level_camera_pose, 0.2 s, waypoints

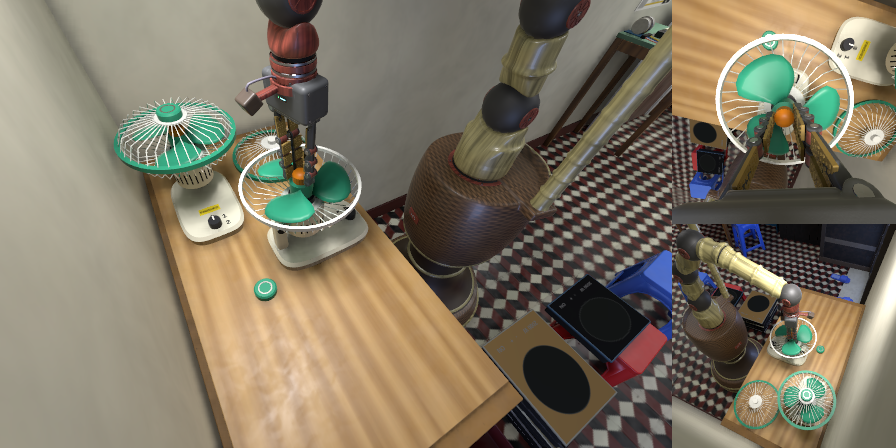R -46 378 433, 1 100 0, -74 1 67, 29. Camera 614, 4 78 63, 100 -5 0
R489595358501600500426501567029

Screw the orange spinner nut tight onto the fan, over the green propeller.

R489595358501600501430500571024
